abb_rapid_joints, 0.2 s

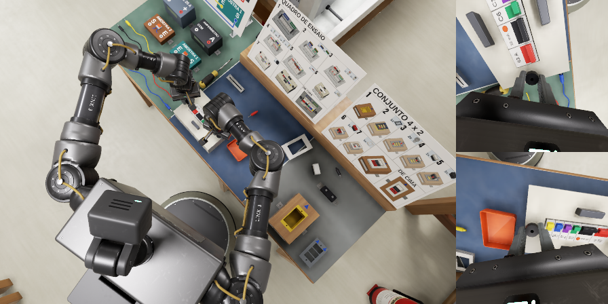R joints 77 -15 -99 63 -79 -8 162, 479 88 953, 0 0 -100, -10 99 0, 26. L joints 95 29 -130 94 -52 3 -163, 530 277 952, 0 0 -100, -69 72 0, 25. Torso joints 881. Base. Camera 218 -131 2184, 17 12 -98, 55 -83 0
T_ROB_R: MoveAbsJ [77.4,-15.0,-98.9,62.7,-79.5,-8.3,162.1], vmax, fine, tool0;
T_ROB_R: g_MoveTo 25.5;
T_ROB_L: MoveAbsJ [95.3,29.2,-130.2,93.6,-52.2,2.6,-162.7], vmax, fine, tool0;
T_ROB_L: g_MoveTo 25.3;
Set_torso [881.3];
Set_base [0.0,0.0,0.0];

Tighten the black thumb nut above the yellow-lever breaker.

T_ROB_R: MoveAbsJ [77.4,-15.1,-98.9,62.6,-79.5,-8.2,161.9], vmax, fine, tool0;
T_ROB_R: g_MoveTo 40.5;
T_ROB_L: MoveAbsJ [95.5,29.2,-130.1,93.7,-52.4,2.7,-162.4], vmax, fine, tool0;
T_ROB_L: g_MoveTo 40.3;
